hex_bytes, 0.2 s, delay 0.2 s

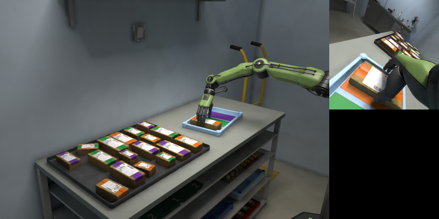R 251 617 1560, 1 100 -3, -52 -2 -85, 78, tips 15 0 124, 21 93 126, 4 93 126, -13 94 122. Base. Camera 1438, 1 34 94, 100 -2 0

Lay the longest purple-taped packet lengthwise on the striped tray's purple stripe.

77F8F87BF7FB81F9A3168800800800800800800800800800800800800800800800
